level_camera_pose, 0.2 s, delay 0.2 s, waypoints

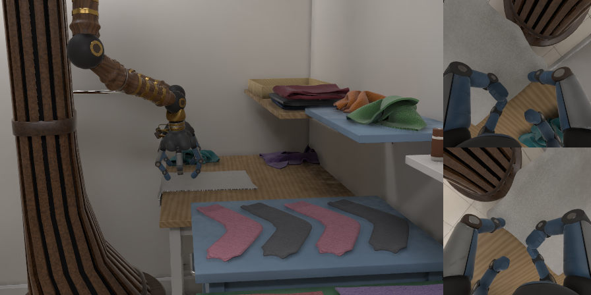R -162 483 1836, 4 100 8, 99 -5 9, 75, tips 0 -48 179, 34 0 132, 0 47 179, -34 0 133. L -180 482 2051, 5 100 -7, -100 4 -9, 72, tips 0 44 178, 34 0 132, 0 -47 179, -34 0 132. Camera 1282, 0 20 98, 100 1 0
R459621709504600508599495509075t500500500i500500500m500500500r500500500 L455620763505600493400504491072t500500500i500500500m500500500r500500500

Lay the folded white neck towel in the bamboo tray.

R460624709504600508599496509074t500501499 L455624763505600493400504491072t500500499r500500501
